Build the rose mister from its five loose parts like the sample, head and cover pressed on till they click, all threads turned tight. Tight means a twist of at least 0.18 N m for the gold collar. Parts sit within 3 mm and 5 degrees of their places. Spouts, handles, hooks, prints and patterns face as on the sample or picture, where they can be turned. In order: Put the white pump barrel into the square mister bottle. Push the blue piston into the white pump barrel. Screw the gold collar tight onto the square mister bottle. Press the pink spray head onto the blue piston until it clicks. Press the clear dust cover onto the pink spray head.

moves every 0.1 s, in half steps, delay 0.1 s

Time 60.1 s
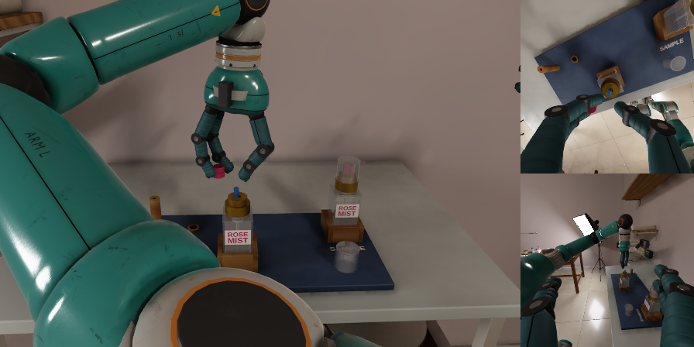C525 R588526364400507500500497600126t500425646i512574647m488574647e653588328 L493561387495600502593505463022t500519646i512488646m488470649e441526340

Li500459504m500546478
Li500457505m500546477
Li500455505
Li500453505
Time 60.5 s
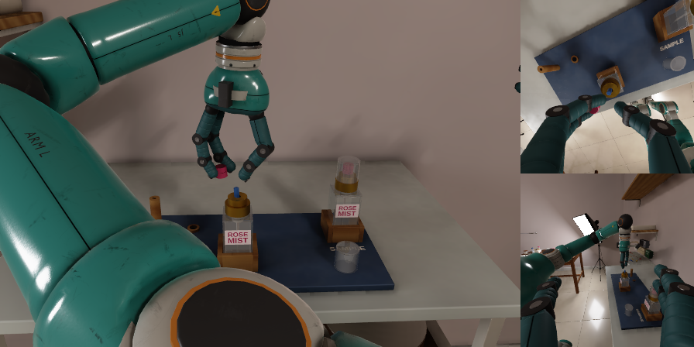C525 R588526364400507500500497600126t500425646i512574647m488574647e653588328 L493561387495600502593505463019t500519646i512491644m488473649e441526340

Li500451504
Li500449504
Li500448504
Li500447504
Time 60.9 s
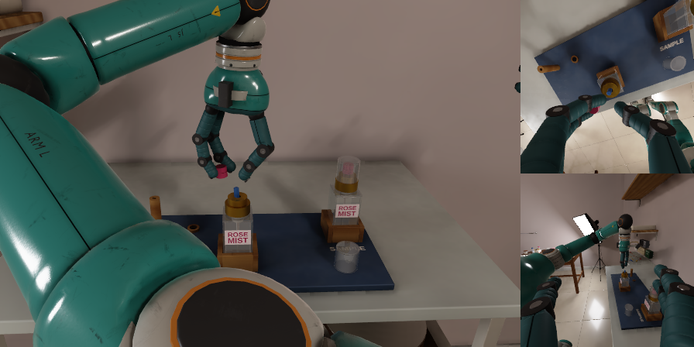C525 R588526364400507500500497600126t500425646i512574647m488574647e653588328 L493561387495600502593505463019t500519646i512491644m488474648e441526340

hold
hold
hold
hold
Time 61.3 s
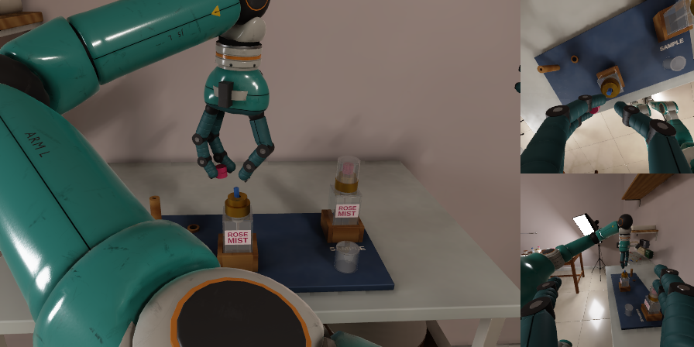C525 R588526364400507500500497600126t500425646i512574647m488574647e653588328 L493561387495600502593505463019t500519646i512491644m488473648e441526340

hold
hold
hold
hold
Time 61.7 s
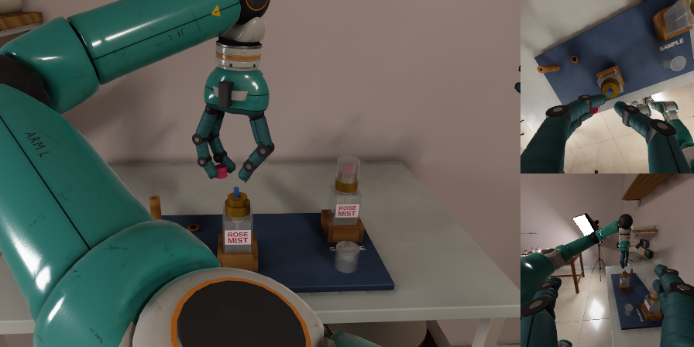C525 R588526364400507500500497600126t500425646i512574647m488574647e653588328 L493561387495600502593505463019t500519646i512491644m488473648e441526340

hold
hold
hold
hold
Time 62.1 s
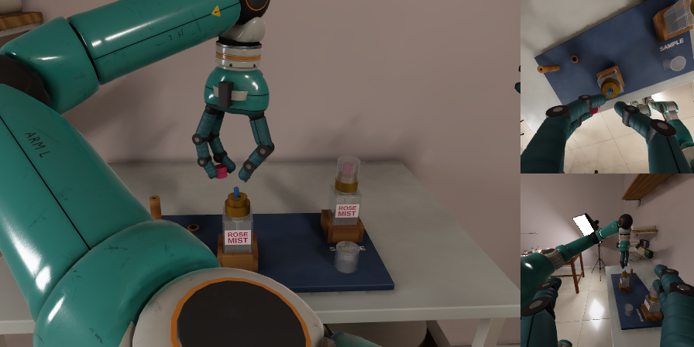C525 R588526364400507500500497600126t500425646i512574647m488574647e653588328 L493561387495600502593505463019t500519646i512491644m488473648e441526340

hold
hold
hold
hold
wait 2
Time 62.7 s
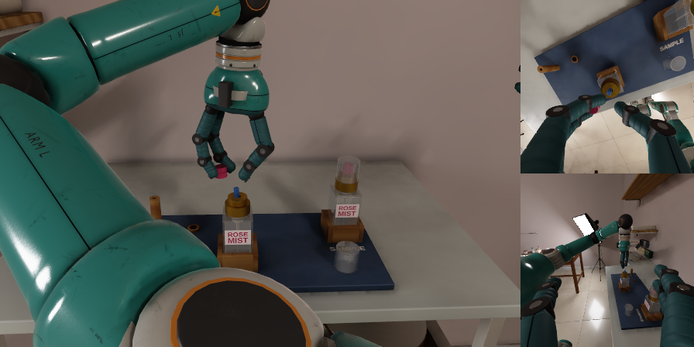C525 R588526364400507500500497600126t500425646i512574647m488574647e653588328 L493561387495600502593505463019t500519646i512491644m488473648e441526340

hold
hold
hold
hold
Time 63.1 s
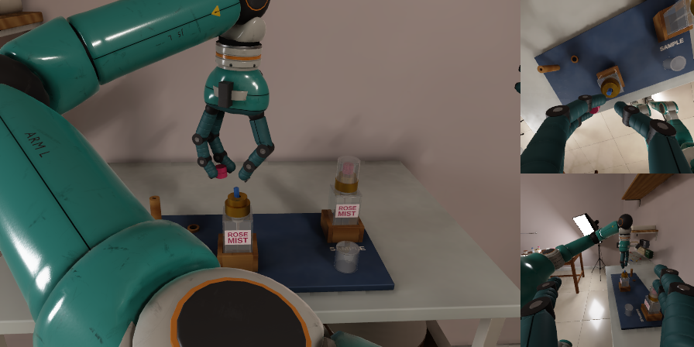C525 R588526364400507500500497600126t500425646i512574647m488574647e653588328 L493561387495600502593505463020t500519646i512491644m488473648e441526340

hold
hold
hold
hold
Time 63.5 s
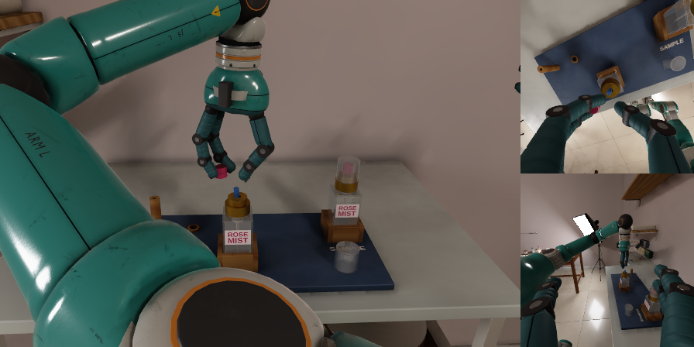C525 R588526364400507500500497600126t500425646i512574647m488574647e653588328 L493561387495600502593505463020t500519646i512490644m488473648e441526340

hold
hold
hold
hold
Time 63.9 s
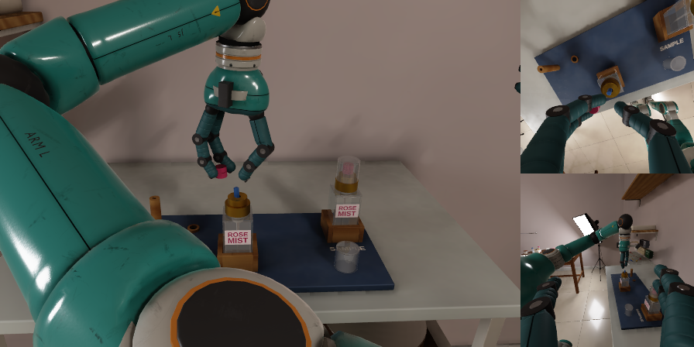C525 R588526364400507500500497600126t500425646i512574647m488574647e653588328 L493561387495600502593505463020t500519646i512490644m488473648e441526340

hold
hold
hold
hold
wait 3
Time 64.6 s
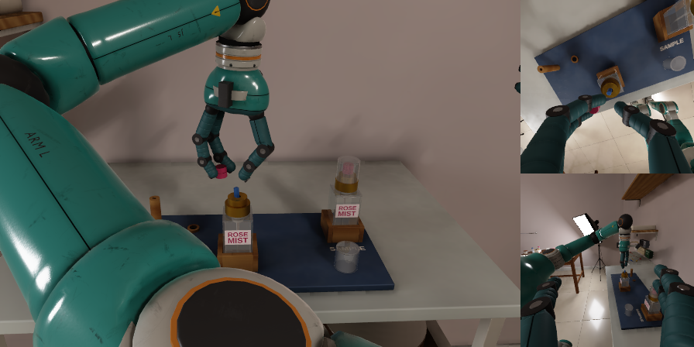C525 R588526364400507500500497600126t500425646i512574647m488574647e653588328 L493561387495600502593505463020t500519646i512490644m488473648e441526340

hold
hold
hold
hold
